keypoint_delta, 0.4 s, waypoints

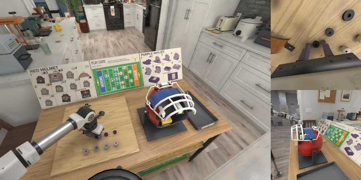R -236 679 317, -1 100 0, 95 0 -30, 40. Base. Head -25 43. Camera 701, 0 68 73, 100 0 0

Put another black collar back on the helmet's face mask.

R500500500538500488462500512 B500500500 E499500
